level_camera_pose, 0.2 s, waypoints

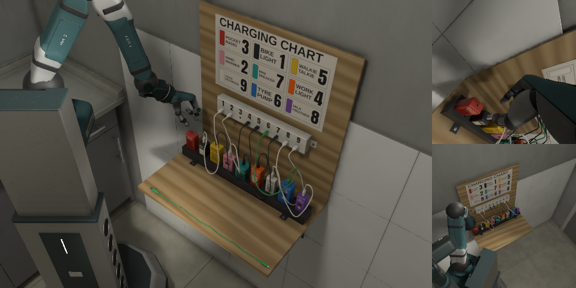R -90 961 1183, 28 93 -22, 75 -7 66, 15, tips 15 26 124, 15 67 126, 7 44 73. Base. Camera 1989, 0 67 74, 100 0 0
R478740546528593478575493566015t500500500i500500500m500500500 B500500500

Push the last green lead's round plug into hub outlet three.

R470737549514597482580499560015m500500502
